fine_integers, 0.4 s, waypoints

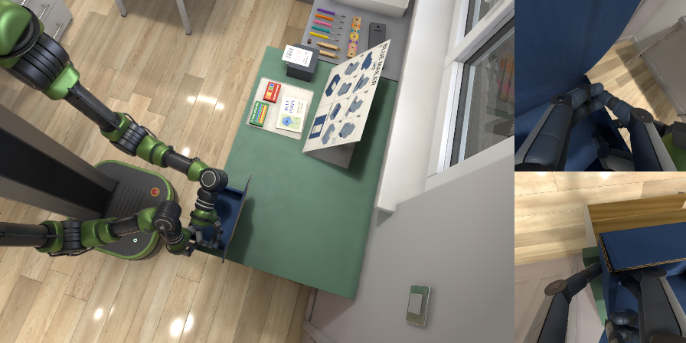R 542 -66 788, 33 14 -93, -2 99 14, 6, tips 0 -5 143, 12 19 146, -12 18 146. L 604 -56 844, 39 -60 -69, -58 -75 32, 0, tips 0 5 145, 12 -4 147, -12 -1 142. Base. Camera 738 -102 1995, -5 28 -96, 96 29 3
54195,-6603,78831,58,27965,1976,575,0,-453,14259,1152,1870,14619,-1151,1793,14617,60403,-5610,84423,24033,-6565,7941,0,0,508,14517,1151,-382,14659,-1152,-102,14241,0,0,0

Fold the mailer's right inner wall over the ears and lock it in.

54238,-6558,78737,60,27984,1999,57,0,232,13928,1151,1538,14560,-1151,1014,14320,59995,-5806,82584,24125,-6567,7690,0,0,274,14435,1151,-153,14534,-1152,-679,14582,-3,-1,-1
